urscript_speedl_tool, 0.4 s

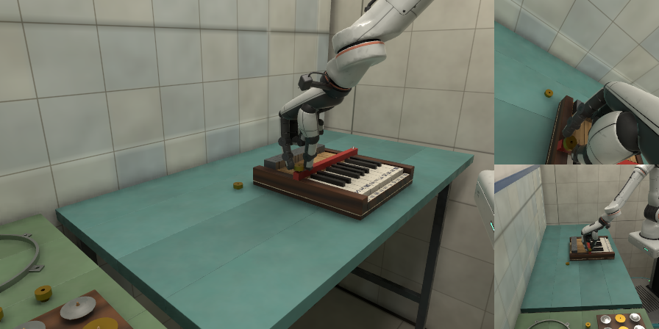R 118 257 792, 0 100 3, -52 -3 85, 0, tips 6 50 177, 37 75 178, 9 64 98, -14 60 88, -31 57 80. Base. Camera 350, 0 31 95, 100 1 0

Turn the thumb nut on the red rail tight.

speedl(in_tool([0.000, 0.000, 0.000, 0.00, 0.00, 0.00]), a=5)
rq_move(255)
set_thumb([0.014, -0.006, -0.001])
set_index([-0.005, 0.006, 0.000])
set_middle([0.000, 0.000, 0.000])
set_ring([0.000, 0.000, 0.000])
set_little([0.000, 0.000, 0.000])
set_base([0.000, 0.000, 0.000])
